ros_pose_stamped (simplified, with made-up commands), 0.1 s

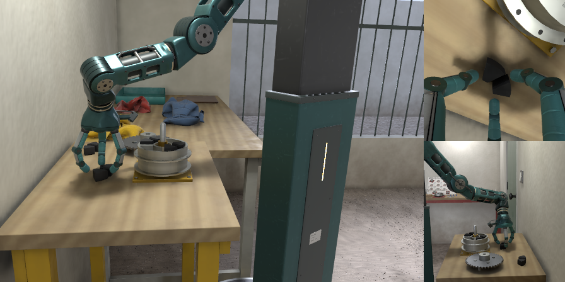R 175 447 33, 0 6 -100, -91 42 3, 56, tips 0 -36 152, 32 18 153, -32 18 152. Base. Camera -690 750 346, 77 -58 -27, -60 -80 3
pose: {position: {x: 0.1748, y: 0.4472, z: 0.0327}, orientation: {x: -0.540, y: 0.841, z: 0.027, w: 0.015}}
gripper: {position: 0.0563}
thumb: {thumb_x: 0.0000, thumb_y: -0.0363, thumb_z: 0.1523}
index: {index_x: 0.0317, index_y: 0.0183, index_z: 0.1529}
middle: {middle_x: -0.0316, middle_y: 0.0182, middle_z: 0.1524}
base: {forward: 0.0000, left: 0.0000, turn_left: 0.000}

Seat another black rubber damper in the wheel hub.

pose: {position: {x: 0.1749, y: 0.4470, z: 0.0248}, orientation: {x: -0.540, y: 0.841, z: 0.029, w: 0.016}}
gripper: {position: 0.0488}
thumb: {thumb_x: 0.0000, thumb_y: -0.0338, thumb_z: 0.1518}
index: {index_x: 0.0283, index_y: 0.0163, index_z: 0.1514}
middle: {middle_x: -0.0286, middle_y: 0.0168, middle_z: 0.1519}
